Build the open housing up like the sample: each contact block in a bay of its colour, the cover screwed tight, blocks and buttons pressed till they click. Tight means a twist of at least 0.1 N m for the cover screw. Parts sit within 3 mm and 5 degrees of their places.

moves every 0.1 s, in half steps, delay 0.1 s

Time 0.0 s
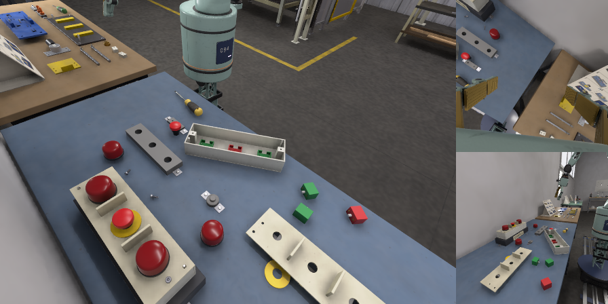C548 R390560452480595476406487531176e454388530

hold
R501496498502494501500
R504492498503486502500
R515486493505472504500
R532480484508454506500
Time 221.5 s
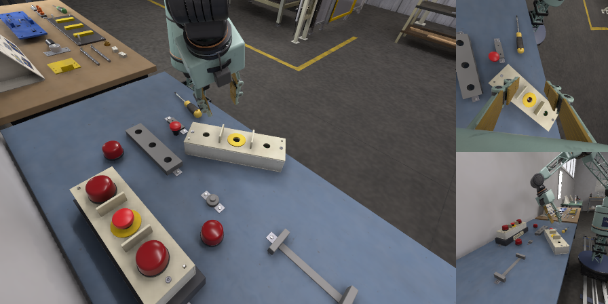C548 R502595388522588543589464527074e475459453

R462492515512564469500
R461494513514564471500
R458496514516564472500
R457496515519566474500
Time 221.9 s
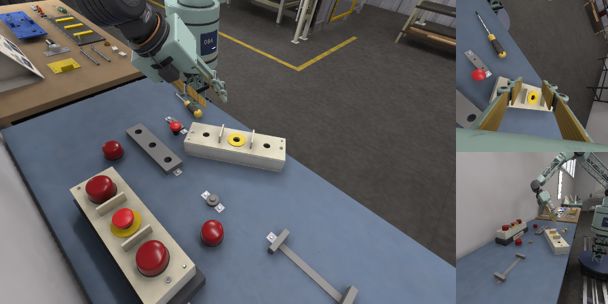C548 R494594391557576531582446481058e453454456

R457498515522568474500
R458502514523568475500
R458506514525568476500
R459506515526566477500
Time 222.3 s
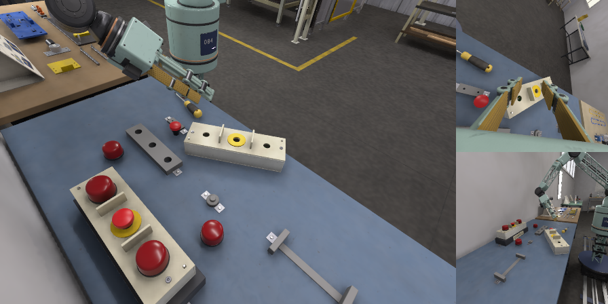C548 R486594394578562511556441442058e439452459

R457510515529566481500
R457512515530564482500
R458514517530564482500
R458520514532562484500
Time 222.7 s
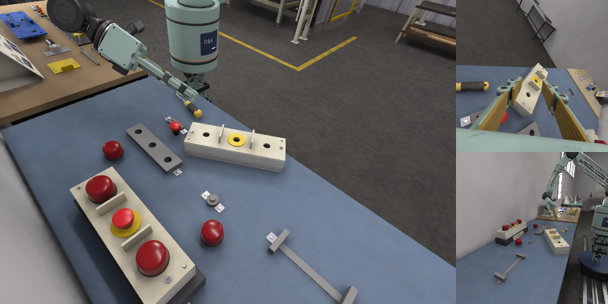C548 R476597398584549478504454411058e422449466

R458524514532560486500
R459530512534562488500
R461536513535562489500
R463546513536562492500
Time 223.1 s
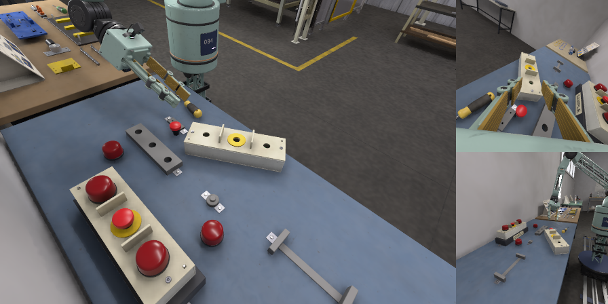C548 R468602400575548455462476411058e417448468

R465556511535558493500
R474570508528540496500
R482578504518520499500
R494562498
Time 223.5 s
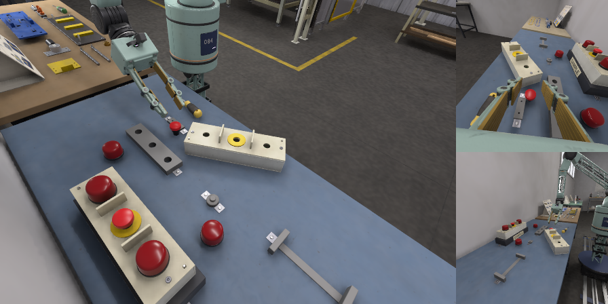C548 R461615403560555443432499427058e416450467

R500532497503500502500
R501510498
hold
R502500501
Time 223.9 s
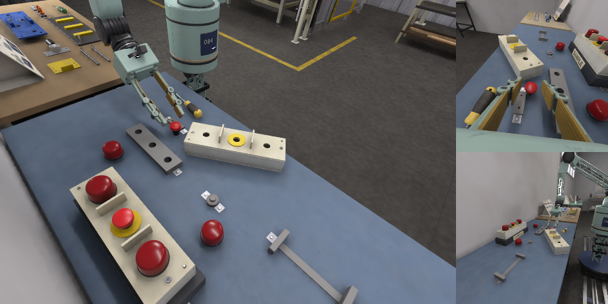C548 R461622402560557443431500428058e415457463

hold
hold
hold
R500508500
R500518500500502500500
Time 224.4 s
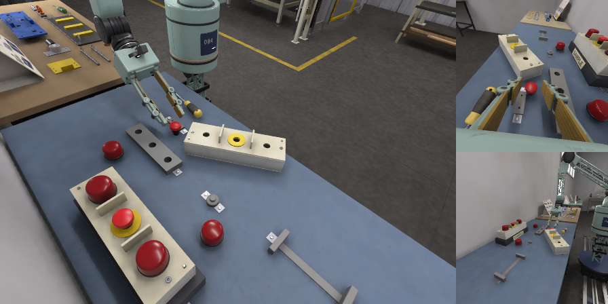C548 R461622402559557443431500428058e416456463

R504526498
R508526496
R508518493
R505510494
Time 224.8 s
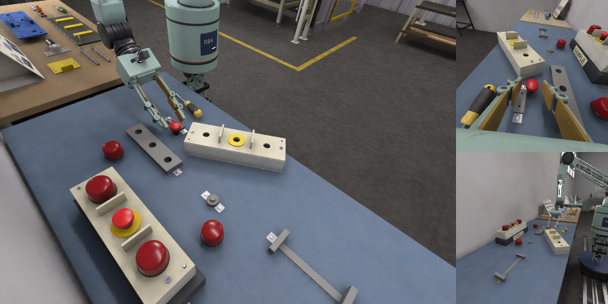C548 R462627402559557443430500428058e416462459

hold
hold
R502500501500500500470
hold
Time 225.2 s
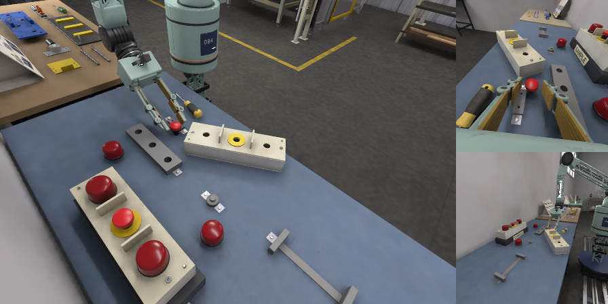C548 R463628401559557443430500428058e416462459

hold
hold
hold
hold
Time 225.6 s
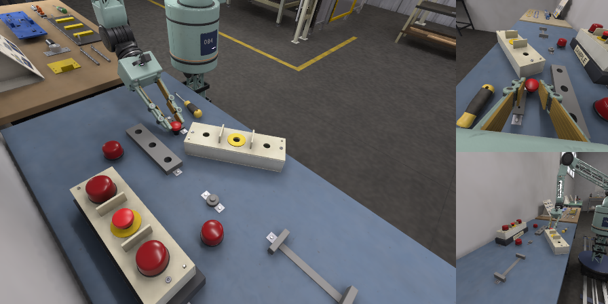C548 R463628401559557443430500428038e416462459

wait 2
R500490500
R501474498
R510446497500496500500
R524426490500488497500
